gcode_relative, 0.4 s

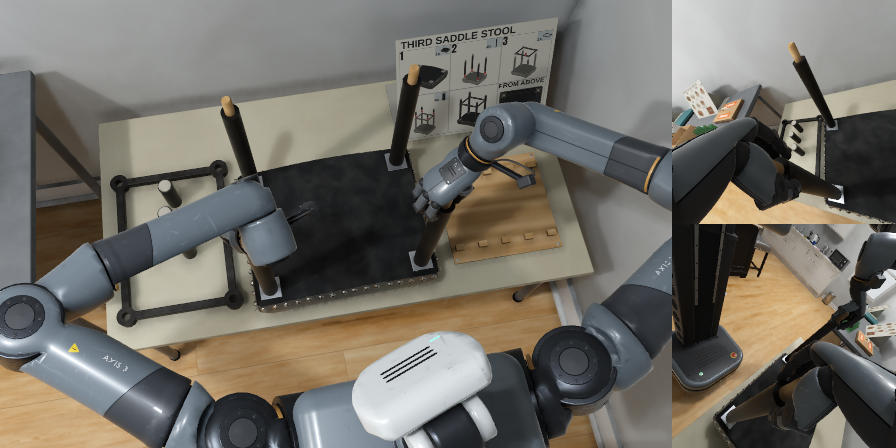R 442 -183 469, 1 -11 -99, -26 96 -11, 35, tips 15 20 124, 26 71 125, 6 72 124, -14 65 121. L 446 180 468, -8 -6 -100, -80 -60 10, 32, tips 19 -24 123, 26 -69 124, 6 -75 125, -14 -67 121. Base. Camera 55 98 1550, 34 -6 -94, -19 -98 0

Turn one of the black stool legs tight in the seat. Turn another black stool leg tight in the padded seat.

T1 G91 G1 X3.3 Y-7.9 Z87.0 A-0.8 B-0.6 C4.7 S52.4
T1 M100 (thumb) 1.0 -8.4 -0.4
T1 M100 (index) 1.3 9.2 0.1
T1 M100 (middle) 0.0 8.1 0.0
T1 M100 (ring) -1.4 15.2 0.1
T2 G91 G1 X0.9 Y-2.2 Z81.7 A-2.4 B1.3 C7.0 S51.9
T2 M100 (thumb) -1.5 9.7 0.1
T2 M100 (index) 1.2 -11.5 1.1
T2 M100 (middle) 0.0 -7.3 0.1
T2 M100 (ring) -1.3 -12.3 0.0
